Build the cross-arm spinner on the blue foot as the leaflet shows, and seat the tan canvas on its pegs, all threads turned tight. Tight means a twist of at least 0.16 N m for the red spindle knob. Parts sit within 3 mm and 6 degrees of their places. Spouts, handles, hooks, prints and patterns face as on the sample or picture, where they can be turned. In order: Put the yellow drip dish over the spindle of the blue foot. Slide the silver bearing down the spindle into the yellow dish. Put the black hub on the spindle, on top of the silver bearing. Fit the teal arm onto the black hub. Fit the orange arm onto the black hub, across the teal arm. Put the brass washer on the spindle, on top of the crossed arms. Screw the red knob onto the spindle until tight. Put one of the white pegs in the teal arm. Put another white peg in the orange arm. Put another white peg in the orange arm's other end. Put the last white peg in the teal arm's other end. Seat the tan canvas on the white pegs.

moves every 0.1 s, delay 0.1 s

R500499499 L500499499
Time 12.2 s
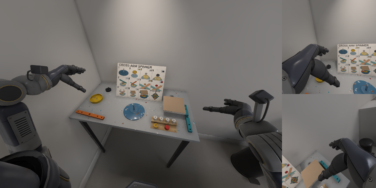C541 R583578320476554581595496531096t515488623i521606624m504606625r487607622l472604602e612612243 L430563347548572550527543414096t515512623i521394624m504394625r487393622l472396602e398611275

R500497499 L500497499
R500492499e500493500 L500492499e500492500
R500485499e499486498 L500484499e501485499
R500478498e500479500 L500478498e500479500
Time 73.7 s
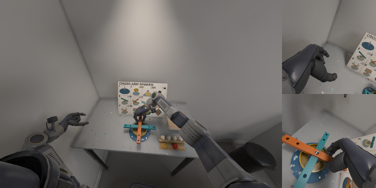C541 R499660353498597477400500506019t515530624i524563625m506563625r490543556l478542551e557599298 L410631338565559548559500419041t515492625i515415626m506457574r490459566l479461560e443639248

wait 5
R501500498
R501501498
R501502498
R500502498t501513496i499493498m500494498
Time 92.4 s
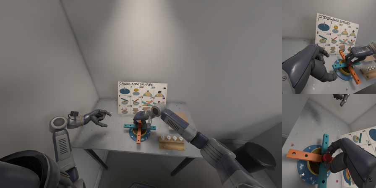C541 R498655343500600499416501555023t515528624i524565625m507567625r490543556l478542551e580616280 L447631336581559495493500400041t515492625i515415626m506457574r490459566l479461560e434637252

R502500500500547500500
R502500500500548499500e477511497
R502500500500549499500
R503500500501549500500
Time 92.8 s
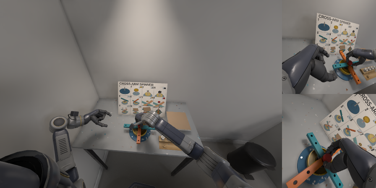C541 R498656343500600499473501596023t515528624i524566625m506567625r490543556l478542551e570621278 L447631336581559495493500400041t515492625i515415626m506457574r490459566l479461560e435637252

R503500500501549500500t501513496i499493498m500494498e464497513
R503500500500549499500t501515496i499492498m500493498
R503500500500549499500t500515496
R503500500500549500500t500516496
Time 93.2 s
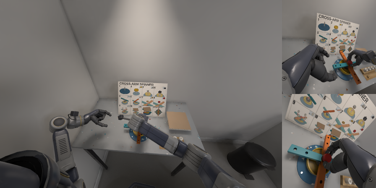C541 R498655343500600500545500589024t516527624i524565625m506566625r490543556l478542551e553619283 L447631336581559495493500400041t515492625i515415626m506457574r490459566l479461560e435637252

R503500499500548500500m500494498e456481512
R503500499500548499500
R503500499500544499500
R503500498499534500500
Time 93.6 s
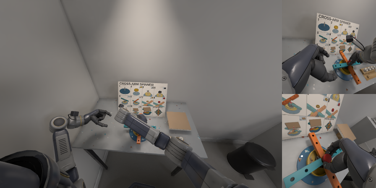C541 R498656343500600501593499537024t515527624i524564625m507566625r490543556l478542551e534610287 L447631336581559495493500400041t515492625i515415626m506457574r490459566l479461560e435637252

R503499497499520500500t501510498i499497499m500497499
R503498497500504500500t500501500i500499500m500499500
R503498497500486501500t500499500i500501500m500501500
R503498497500465501500t499498500i500503500m500503500e533520496
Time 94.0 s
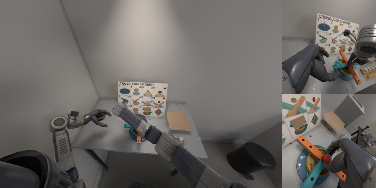C541 R499655343500600501599499517026t516525625i524565625m507566625r490543556l478542551e533609287 L448631336581559495493500400041t515492625i515415626m506457574r490459566l479461560e435637251

R502499498500451500500t499498500i500504500m500504500
R501500498499447500500
R500500499499447500500t499499499e548517489
R500500499500447500500i500501500m500501500r500499502l500499502
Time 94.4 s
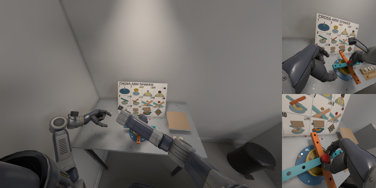C541 R499655343500600500564500577032t516522625i524569625m507570625r490543556l478542551e552618284 L447631336581559495493500400041t515492625i515415626m506457574r490459566l479461560e434637252

R500500498500447500500i500502500r500499504l501498503
R500499498500447501500m499501500l501498505e543506485
R500499498500448501500r500497504
R501499499500448501500r500498503l500500503
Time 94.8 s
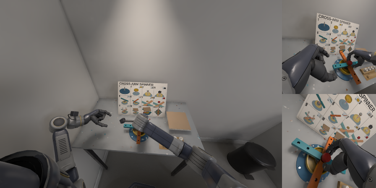C541 R499655342500600500488500599035t515521624i524571625m506571625r490541560l479539555e571622277 L447631336581559495493500400041t515492625i515415626m506457574r490459566l479461560e434637252

R501500499500449501500r500500502l500500502e530487503
R501499500500451501500r500501501
R501499500500453500500r500501501
R501499499499454500500m501500500r500500501
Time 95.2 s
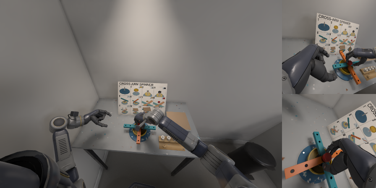C541 R498655342501600500423500563035t515522624i524571625m506571625r490540563l478539558e580615281 L447631336581559495493500400041t515492625i515415626m506457574r490459566l479461560e434637252

R501499500499455501500r500500501
R501499500500452501500
R500499499500449500500
R500498499500448500500m500499500
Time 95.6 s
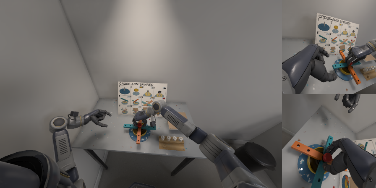C541 R499656342501600500400501507035t515522624i524571625m507572625r491540564l478539558e577608288 L447631336580559495493500400041t515492625i515415626m506457574r490459566l479461560e434637252

R500498499500449501500t500501500i500499500m499498500r500500502l500500502
R500499498500457501500t500504500i500496500m499495500
R500499498500469501500m499500500
R501499499500482500500t500503500i500496500m500502500
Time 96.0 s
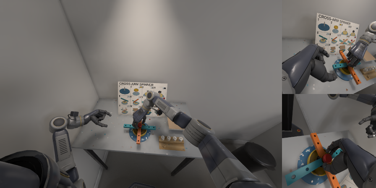C541 R499655342500600500425500434030t515524624i524569625m506569625r491540565l478539559e555595300 L447631336581559495493500400041t515492625i515415626m506457574r490459566l479461560e435637251

Rt500498500i500496500
Ri500496500
R502499499501500500500i500496500
Rt500501500i499500500m500499500
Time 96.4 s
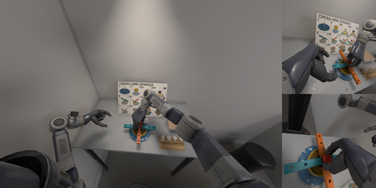C541 R498655342500600500432500426031t515523624i524565625m506572625r491540566l478539560e552593301 L447631336581559495493500400041t515492625i515415626m506457574r490459566l479461560e435637252

R501500499500500500500t500508499i499497499m500496499r500500499l501500499
Rt501514497i499494498m500493498r500500497l501500497
Rt501515497i499492498m500493498
Rt500508498i499495498m500498499r500500497l501500497
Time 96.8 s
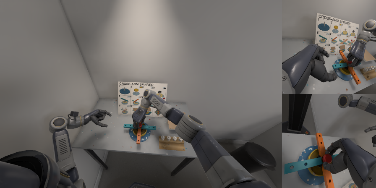C541 R499655343500600500433500426025t516527624i524564625m506568624r491540564l479539558e552593301 L447631336581559495493500400041t515492625i515415626m506457574r490459566l479461560e435637252

R501499498500505500500t500509498i499493498m500497499r500500497
R501499498500513500500l500500498
R501499498501527500500m500496499r499500497l500500498e537516492
R501499499501540500500t502510498i499494499l500500498
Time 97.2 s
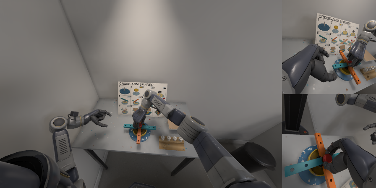C541 R499656342501600500423500437024t514527624i524564625m506568624r491540560l479539555e561597299 L447631336581559495493500400041t515492625i515415626m506457574r490459566l479461560e435637252

R501499499500547500500t502511498r500501497l500501498
R501499499500549501500t503512497i498492498m500494499r500501498l500501498
R501499499500548501500t503514496i498490497m500493498
R502499500500547500500r500501499l500501499e523517477
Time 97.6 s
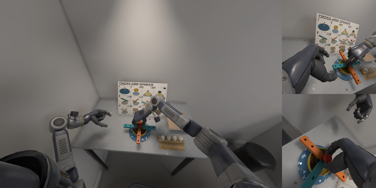C541 R498655342500600500400500502024t515528624i524564625m506569625r490541557l479540552e578609287 L447631336581559495493500400041t515492625i515415626m506457574r490459566l479461560e434637252

R502499500500546500500l500501499
R502499500501545500500r500501499
R502499500500545499500
R503499500500547499500
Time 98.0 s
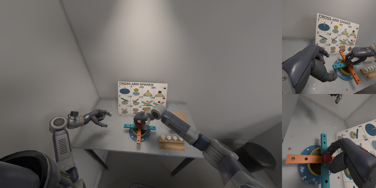C541 R498655342499600500424500565023t516528624i524564626m506569625r490542556l478541551e581616280 L447631336581559495493500400041t515492625i515415626m506457574r490459566l479461560e434637252

R503499500500549499500m499492497r499501499
R503499499500550499500e471510502
R504499499500549499500
R504499499500549499500
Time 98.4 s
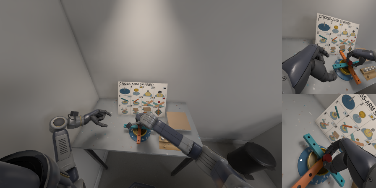C541 R498655342499600500486500599023t516528624i524565626m506568625r490542556l478542551e569621279 L447631336581559495493500400041t515492625i515415626m506457574r490459566l479461560e435637252

R504499499500550498500e459492515
R504499498500550498500t499513497m500494498r500501500e457487517
R504499498500549499500
R504498498499549499500
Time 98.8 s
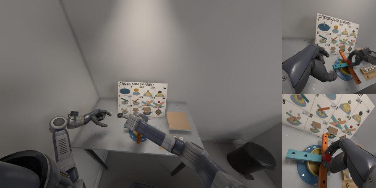C541 R498655343498600501557500582023t518527624i524564625m506567624r490543556l478542551e551617285 L447631336581559495493500400041t515492625i515415626m506457574r490459566l479461560e435637251

R504498497498550499500
R504498496499550499500t498516495
R503498495499544499500
R503498495498534499500
